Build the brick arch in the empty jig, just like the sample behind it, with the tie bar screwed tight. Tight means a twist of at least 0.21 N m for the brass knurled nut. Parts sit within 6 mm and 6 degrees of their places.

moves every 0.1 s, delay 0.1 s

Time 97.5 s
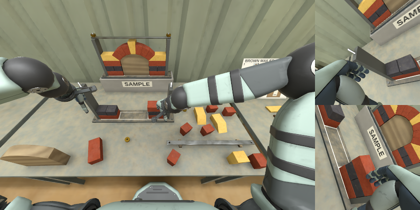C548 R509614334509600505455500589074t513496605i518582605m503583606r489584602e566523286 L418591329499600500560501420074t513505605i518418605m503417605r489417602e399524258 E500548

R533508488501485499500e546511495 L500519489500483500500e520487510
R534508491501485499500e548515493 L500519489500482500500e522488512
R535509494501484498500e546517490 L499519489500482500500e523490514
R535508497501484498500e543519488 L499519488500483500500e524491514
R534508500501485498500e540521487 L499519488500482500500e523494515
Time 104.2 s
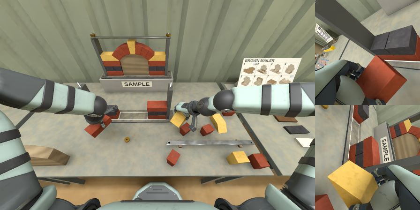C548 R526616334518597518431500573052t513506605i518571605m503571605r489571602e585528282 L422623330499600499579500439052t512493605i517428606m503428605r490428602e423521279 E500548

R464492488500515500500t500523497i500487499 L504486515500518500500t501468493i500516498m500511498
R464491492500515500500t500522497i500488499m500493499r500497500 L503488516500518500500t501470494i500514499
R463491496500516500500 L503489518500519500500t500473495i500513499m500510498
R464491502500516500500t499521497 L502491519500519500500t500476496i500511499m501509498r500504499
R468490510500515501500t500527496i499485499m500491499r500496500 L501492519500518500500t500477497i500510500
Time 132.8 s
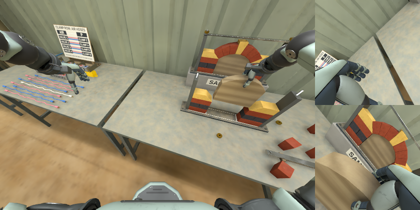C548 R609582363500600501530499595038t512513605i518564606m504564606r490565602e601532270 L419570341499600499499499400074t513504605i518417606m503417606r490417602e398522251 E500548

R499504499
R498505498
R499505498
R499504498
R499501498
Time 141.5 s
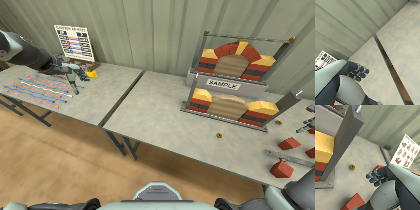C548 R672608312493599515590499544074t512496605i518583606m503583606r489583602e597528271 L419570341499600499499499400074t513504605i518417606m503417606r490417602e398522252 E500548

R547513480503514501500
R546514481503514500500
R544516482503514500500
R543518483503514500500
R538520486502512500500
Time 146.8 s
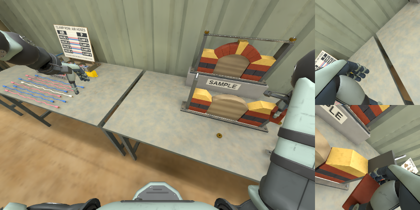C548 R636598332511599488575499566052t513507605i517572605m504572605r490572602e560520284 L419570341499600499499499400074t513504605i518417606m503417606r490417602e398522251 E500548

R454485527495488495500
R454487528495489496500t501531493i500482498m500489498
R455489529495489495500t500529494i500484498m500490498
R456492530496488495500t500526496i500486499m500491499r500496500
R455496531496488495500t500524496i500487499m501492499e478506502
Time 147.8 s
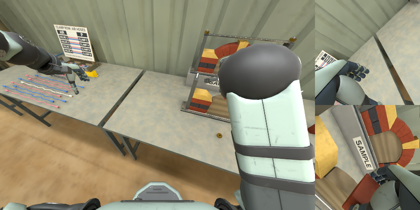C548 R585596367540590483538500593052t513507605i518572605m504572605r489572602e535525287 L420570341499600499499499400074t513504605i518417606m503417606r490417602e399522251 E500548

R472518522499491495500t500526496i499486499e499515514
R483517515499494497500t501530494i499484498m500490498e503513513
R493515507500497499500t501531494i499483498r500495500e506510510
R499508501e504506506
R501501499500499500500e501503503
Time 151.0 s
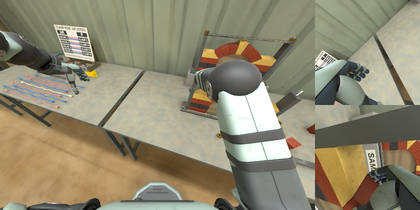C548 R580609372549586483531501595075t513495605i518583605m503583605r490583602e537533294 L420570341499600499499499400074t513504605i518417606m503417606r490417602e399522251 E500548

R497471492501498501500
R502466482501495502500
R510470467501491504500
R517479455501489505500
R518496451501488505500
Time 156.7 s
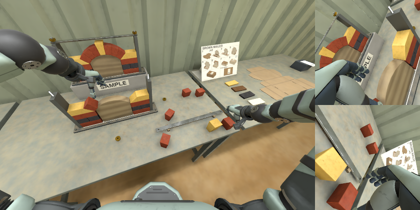C548 R603621337530595507477500597074t513496605i518583605m503583605r490583602e582519273 L438581344494600500488499401074t513504605i518417606m503417606r490417602e401525264 E500548

R507504503500495502500 L545524504501508502500
R506504503499495502500 L544525504501508502500
R506504504499495502500 L544525504501508503500
R506504504500495502500 L543525504501508503500
R505505503500495502500 L544526504501508502500
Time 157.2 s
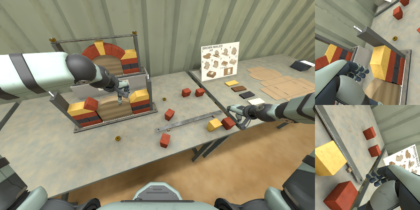C548 R606624340525596509467500594074t513496605i518583605m503583605r490583602e588523274 L465597347488599503471499404074t513504605i518417606m503417606r490417602e416524278 E500548

R505506501500496502500 L544526504501508502500
R504506501500497501500 L543525505501508503500e534511527
R502505501 L543524506502509503500
R500505500 L543524506502508502500
R499502499 L543522506502508502500
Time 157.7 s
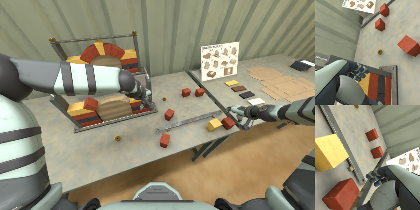C548 R608628341523597510463500593074t513496605i518583605m503583605r490583602e591527275 L488610350484598507458499409074t513504605i518417606m503417606r490417602e436529292 E500548

L544522506502508502500
L544521507502508502500
L543521508502508502500
L539521507502507502500
L531519506502506502500
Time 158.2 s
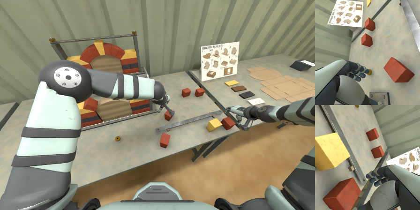C548 R608628341523597510463500593074t513496605i518583605m503583605r490583602e591527275 L514623355480597512444499417074t513504605i518417606m503417606r490417602e458539298 E500548

L520517504501504501500
L510514502501502500500
L503507500
L500502499
hold
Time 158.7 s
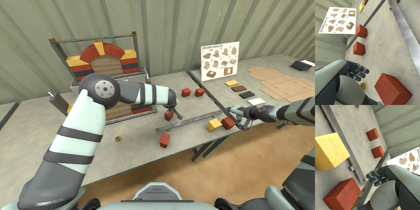C548 R608628341523597510463500593074t513496605i518583605m503583605r490583602e591527275 L521630357480597514440499420074t513504605i518417606m503417606r490417602e465544300 E500548

hold
hold
hold
R498499499 L497499499
hold
R498499499 L497499499
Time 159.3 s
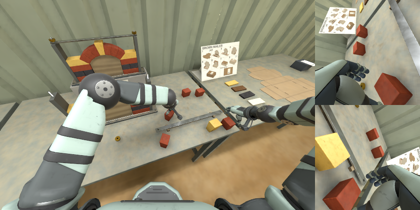C548 R608628341523597510463500593074t513496605i518583605m503583605r490583602e591527275 L520630357480597514440500420074t513504605i518417606m503417606r490417602e464544300 E500548

hold
hold
hold
R499504498t500503500i500497500m500497500r500497500 L500504498t500498500i500502500m500502500r500502500
R500511498t500504501i499498501m500499500 L500511498t500497500i499501500m500501499r500503500
R500519499500501500500t500513501i499493501m500496500 L500520498t500486501i499507501m500504500
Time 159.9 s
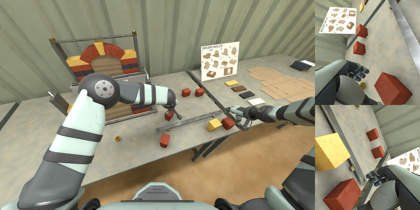C548 R608631341523597510463500593070t513498605i518581606m503581605r490581602e592528277 L520632357480597514440499420071t513502605i518419606m503419605r490418602e465545300 E500548

R500525499500502500500t500501500i500498500m500498500 L500526499t500500499i500501500m500502500e503521508
R500522499t500505500i500497500m500498500 L500523499t500496500i500502500m500502500
R499516499t500495499i500504499r500498500 L499516499t500489500i500507500m500505500r500506500
R499509498500500500500t500500499i500500499m500496500r500495500 L499509498t500500499i500500499m500503500r500502500
R499505497t500503499i500496499m500493500r500492500 L498506498t500503499i500502499m500506500r500505500
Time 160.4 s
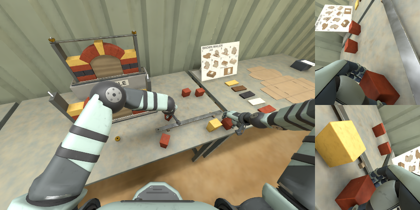C548 R608641341523597509464500593064t513502605i517579606m503579605r490579602e594535281 L520642356480597514440499420057t513494605i517424606m503423605r490422602e466553303 E500548

R499502498t500508500i500491500m500490500r500490500 L498503499i500496499m500505500r500504500
Rt500504500i500490500m500495500r500495500 Lt500494500i500503500m500502500r500505500
Rt499500500i500494500m500502500r500502500 Lt501478499i500510501m500505500
Rt500507500i500498500m500498500r500499500 Lt502465494i500519500m500508499
Rt501523498i500491500m500494499r500497500 Lt502465492i500518499m500510498r500506500
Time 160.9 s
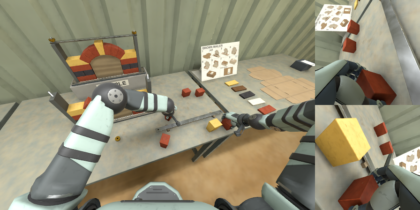C548 R608642341523597509464500593056t513504605i518572605m503574605r490573602e595536281 L520644356480597514440499420054t513492605i517426606m503426605r490426602e466553303 E500548

Rt503536493i500483498m500489498r500495500 Lt502465491i500521498m500513498
R499498500t503537491i500480498m500489498r500495500 L500498499m500514498
R499494500t503537491i499479497m500488498r500494500 L499491499
R498489500 L496483498500499499500t502467491i499520498m501513498
R496482500500500501500t501535491 L486474496499497498500t500469492i499518498m501512498
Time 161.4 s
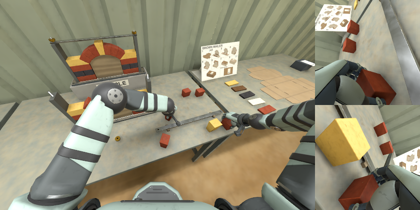C548 R608641341523597509465500594052t514508605i517572605m503572605r489572602e594534280 L520641356480597514440499420052t514491605i518426606m503427605r490427603e464551302 E500548

R493477500t500532493i500481498 L477469492497494496500t500473494i500516499m501510499r500505499
R489472503499502502500t499528494i500483498m501491498r501496500 L467466490496490493500t499475495i500514499
R486470505499503504500t498525496i500485499m501492499 L460465489495489492500t498477496i500513499m500508499r500504499
R484472506499502505500t498522496i500487499r501497500 L458466490496489492500t498478496i500512499
R483474507498502505500t498521497i500488499m501493499 L458465491496488492500t498479497i500511500
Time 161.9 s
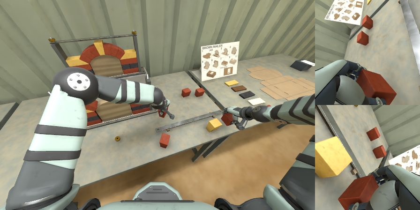C548 R603628343518598507467500594052t514507605i517572605m503572605r490572602e589526276 L505625352489599505454500411052t514492605i517427606m503427605r489427602e444537298 E500548

R482475507498502505500t498520497r500497500 L459464492496488492500e455485484
R480476505499502505500t499521497m500493499 L459463495496488492500m501507499
R476479503499502504500t499523497i500487499 L460463500497488491500t500476496i500512499m501508499
R474483502499503504500t500525496m500492499 L461462504498488491500t500471495i500514499m501509499r501505500
R472486501499503505500t500526496i500486499 L460462508498488491500t501469493i500515498m500510498
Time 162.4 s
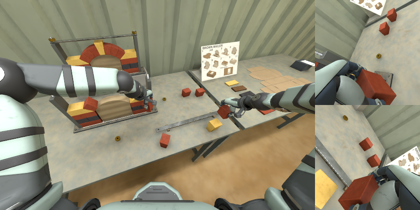C548 R591616346509600502472500596052t513507605i518572605m503572605r489572602e582519273 L481603351507600498478500402052t513493604i518427606m504427605r490427602e421529287 E500548

R472488501499502505500t501530494i500484498m500491498r500496499 L462464512498489491500
R473489501499502505500t501531494 L464466514499489492500
R475488501499502504500i500483498 L466468514499489493500t501470494m500509499
R480489501499501503500t501529495i500485499 L473473511500492494500t501472495i499514499
R485491500 L480480507500495496500t501474495i499512499m500508499
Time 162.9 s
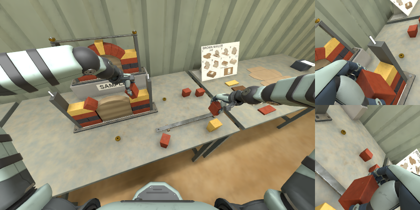C548 R577610347501600500475500597052t513507605i518572605m503572605r489572602e577516271 L463585358523597499497499400052t513492605i518427605m503427605r490427602e410528279 E500548

R492495500t501527495i499486499m501492499 L489489504t500476496i500511500r500504500
R498498499t500526496 Lt500478497i500510500m501507499
L501499499t500479497
Ri500487499
Rt501525496 Lt500478496
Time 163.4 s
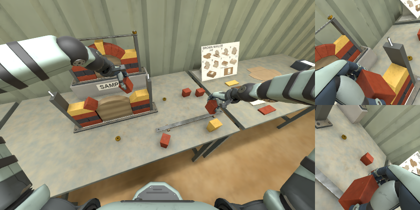C548 R575609347500600500475500597052t513507605i517572605m504572605r489572602e575515271 L460583360524597499500499400053t512492605i517427605m504427605r490427602e409528278 E500548

Lt501475496i500512499m500508499
R500498498 Lt501473495i500514499m500509499
L500498498t501472495r500505500
R500498498
hold
Lt501473495
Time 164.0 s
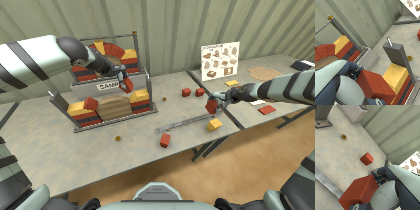C548 R575609347500600500475500597052t513507605i518572605m504572605r489572602e575515271 L460583360524597499500499400052t513492604i518427605m503427605r490427602e409528278 E500548

hold
B501500504
B505502517
Lt501474495i500512499 B511504534
B516505549
B519506558
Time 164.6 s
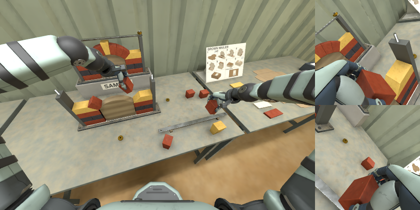C548 R574609348500600500475500597052t513507605i518572605m504572605r489572602e573515275 L460582360524597499500499400052t513492604i518427605m503427605r490427602e407528278 E500548

L498500500 B520507562
Lt501476496m500508499 B519507560
Lr501504500 B515505551
R501497496501501500500 L500496495501500500500 B511504538
Lt501477496 B507502521
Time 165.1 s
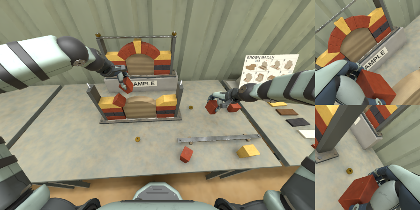C549 R575609347500600500476500597052t513507605i518572605m504572605r489572602e576515270 L461583359524597499500499400052t513492604i518427605m503427605r490427602e410528277 E500548

hold
Li499511500r500504500
hold
hold
R498498499
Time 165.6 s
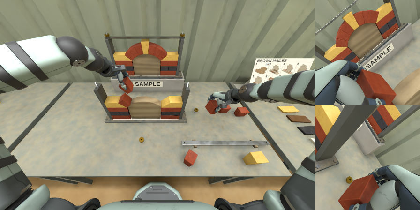C548 R575609347500600500476500597052t513507605i518572605m504572605r489572602e575515271 L460583360524597499500500400052t513492604i517427605m503427605r490427602e409528278 E500548

Lt500476496i500513499
hold
hold
hold
R494496495500501501500 L500501498
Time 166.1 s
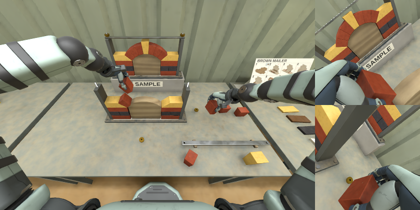C548 R575609347500600500476500597052t513507605i518572605m504572605r489572602e575515271 L460583360524597499500499400052t513492604i517427605m503427605r490427602e409528278 E500548

R486493491500501502500 L499504498
R478490487499501504500 L498507498
R470488483499502506500 L499509497
R463486480499503507500 L499511497
R460485479498504507500 L499513497
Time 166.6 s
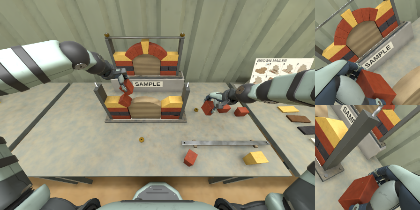C548 R563605341493600499479500598052t513507605i518572605m504572605r489572602e571510263 L460587359524597499500499400052t513492604i517427605m503427605r490427602e408530278 E500548

R458485481498504507500 L499514497t500477496i500511499
R457485484499503507500 L499513498
R462487489499503507500 L500510499501500501500
R468490493499503506500e467495496 L501508498
R468490494499502506500e439498500 L502506498
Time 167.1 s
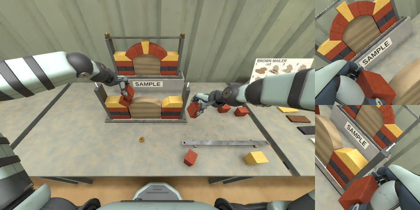C548 R541598333480598497486500599052t513507605i518572605m504572605r489572602e558505256 L460595359523597500499500400052t513492604i517427605m503427605r490427602e407532280 E500548

R462489498500503506500e434503501 L500505498t499478497i500511500
R456489505500503507500m499493499r501496500e448508503 L499504498
R457493515499503508500e479508511 Lm501507499
R465498526499504508500e507506521 L502499499
R477502536500504509500e513510533 Lt500475496i500512500m501508499
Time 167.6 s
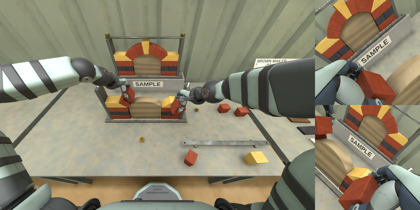C548 R519594337468595497492501600052t513507605i518572605m503572605r490572602e539508260 L461597359523597500500500400053t512492604i517427605m503427605r490427602e408533281 E500548

R485507542501504509500e509516540 Lt501474495i500513499
R490511539501503507500 Lt501472495m500509499
R493513532500503506500 Lt501471494i500514499r500505500
R496512521500502504500
R497511511501501502500
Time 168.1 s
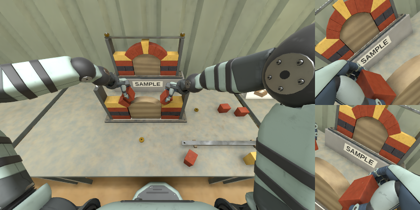C549 R510600357455589498498501600052t513507605i517572605m503572605r490572602e542516277 L461597359523597500500500400052t512492604i517427605m503427605r490427602e407533280 E500548

R499506503 Lt502473495
hold
R501498499 Lt501475496i500512500r500504500
R501498499 Li500512499m500508499
Lt501476496
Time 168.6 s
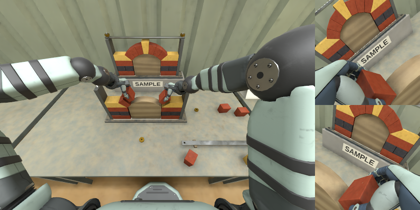C548 R509602359454589499498500600052t513507605i517572605m503572605r490572602e542518280 L461597359523597500500500400052t513492605i518427606m503427605r489427602e407533281 E500548

hold
hold
R502498498 L502498499
hold
R502499499 Lt500477497i500511500r501504500
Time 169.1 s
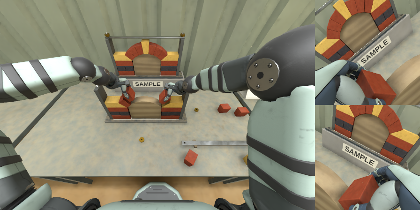C548 R509602359454589499498500600052t513507605i517572605m503572605r490572602e542518279 L461597359523597500499500400052t513492604i518427605m503427605r489427602e407533281 E500548

hold
hold
R499503498 L502504498500501501500t501476496
R497508498500500501500 L503509498500502502500t501473495i500514499m501509499
R496510498500499501500 L502511498t501470494i499515499
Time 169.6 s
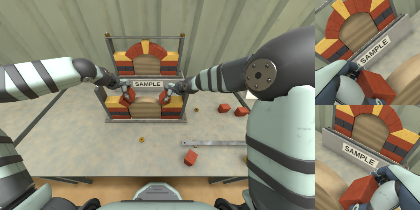C548 R508605359453588499498500600052t513507605i517572605m503572605r490572602e542519281 L461600359521598499498500400052t513492605i518427606m503427605r490427602e408533282 E500548

R497510498t500519498i500490500m501494500r500497500 L502510499500501501500t501477496i500512499m500508499
R498507498t500507500i500497500m500498500r500499500 L501507499t500492500i500504500m500503500r500501500
R500504498t500499500i500501500m500501500r500501500 L500503498t500501500i500499500m499500500r500499500
R501501498 Lm500499500
Ri500501500m500501500r500501500 L501499498t500501500i500499500m500499500r500499500
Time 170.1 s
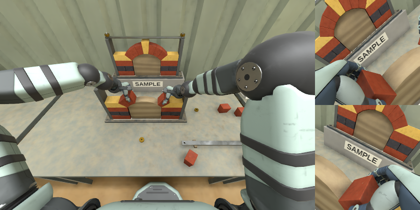C548 R507608359453588499497500600056t513505605i517573605m503573605r490573602e541520283 L461603359521598499497500400056t513494605i517426605m503426605r490426603e408535283 E500548

Rt501500500i500501500m500501500r500501500 Li500499500m500499500r500499500
Rt500497500i500503500m500503500r500503500 Lt500502500i500497500m500497500r500497500
Rt500492500i500507500m500506500r500507500 Lt500508500i500493500m500493500r500493500
Rt500490500i500509500m500509500r500509500 L500500499500500501500t500510500m500491500r500490500
Rt500493500 Lt500508500i500493500m500494500r500493500
Ri500502500m501504500 Li500497500r500497499
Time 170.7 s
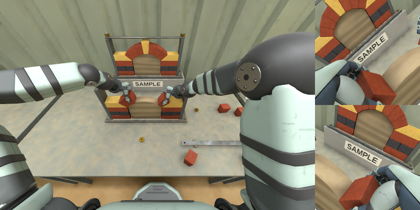C548 R507608359453588499497500600072t513496605i518582605m503581605r490581602e541521283 L461604359520598499497500400072t512503605i517419606m503418606r490418603e408535283 E500548

R502495499t500501500m501501500 L500495499i500499500
R505485499t500501500 L499487498t500499500i500502500
R507473498500501500500 L499478497i500501500
R507463497500504499500 L500470496
R507455496500508497500 L508472490500502500500
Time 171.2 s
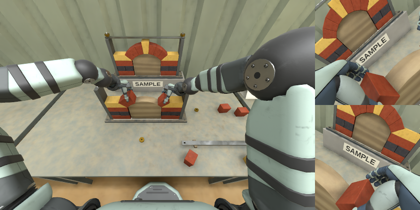C548 R509600359454589499499500600074t513496605i518582605m503583605r490583602e542516277 L461597358520598499497500400074t512504605i517418606m503417606r490417602e408531280 E500548

R506449496500512496500 L520484481500504500500
R509447496499515495500e495484468 L529497475500506500500
R517450496499516495500 L533506473500506500500e506499504
R529460498499516495500 L535511474500506500500
R541477500498515495500 L534512475500507499500
